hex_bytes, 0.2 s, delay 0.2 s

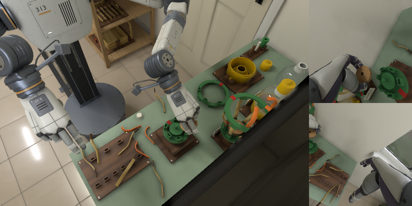R -221 502 233, 0 100 0, 60 0 -80, 96, tips 15 -12 123, 24 105 124, 6 106 125, -10 40 67, -22 39 60. L 115 635 324, 43 90 -3, -29 17 94, 49, tips 15 -14 124, 24 -79 126, 6 -77 125, -10 -43 56, -22 -42 51. Base. Camera 812, 0 85 53, 100 0 0

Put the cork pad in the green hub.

800800800800800800000800800800800800800800800800800800800800800800800800800800800800A5C8008008008008008008008008008008008008008008009807FB7FF
